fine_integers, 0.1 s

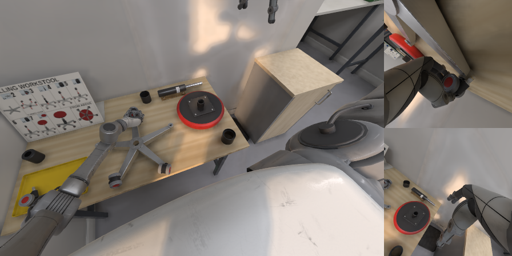R 502 -418 1251, 0 0 -100, 100 0 0, 104, tips 9 -10 133, 26 112 135, 7 113 135, -11 43 72. L 754 54 751, 97 -22 -13, 25 81 52, 25, tips 15 -27 133, 26 -73 135, 7 -62 132, -11 -46 60. Base. Head -25 57. Camera 111 -33 1414, 49 -22 -84, -42 -91 0
50155,-41818,125051,-22218,-22201,-51,10370,875,-1006,13303,2585,11217,13495,653,11267,13535,-1116,4318,7169,75386,5372,75114,6453,15755,2523,2466,1482,-2698,13268,2647,-7327,13524,720,-6241,13225,-1096,-4646,5984,0,0,0,-4312,9983

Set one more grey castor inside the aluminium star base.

50500,-41745,124958,-22196,-22182,3,10370,877,-993,13308,2591,11222,13493,655,11266,13535,-1185,4275,7159,75365,5727,73577,6374,15957,2366,913,2182,-7698,10668,2184,-4554,12446,601,-4755,12342,-1092,-4561,6043,9,14,5,-4311,9983
